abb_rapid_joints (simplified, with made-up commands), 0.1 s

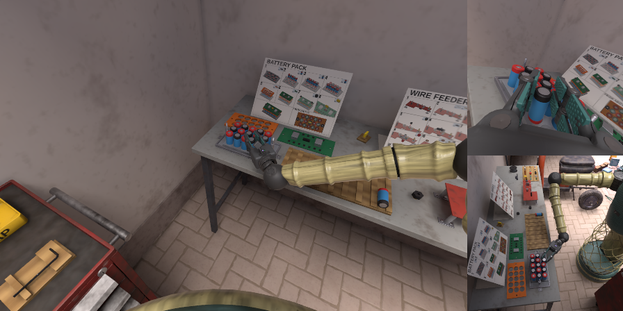R joints 92 26 58 108 -25 57 116, 837 93 99, 87 48 -6, 49 -86 12, 31. Torso joints 635. Base. Camera 131 17 669, 71 16 -68, 21 -98 0
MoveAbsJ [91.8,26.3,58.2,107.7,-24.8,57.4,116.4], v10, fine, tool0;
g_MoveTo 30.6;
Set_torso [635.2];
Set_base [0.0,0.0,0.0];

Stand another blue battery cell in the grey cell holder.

MoveAbsJ [91.2,26.6,58.7,107.4,-25.4,56.9,117.7], v30, fine, tool0;
g_MoveTo 19.8;
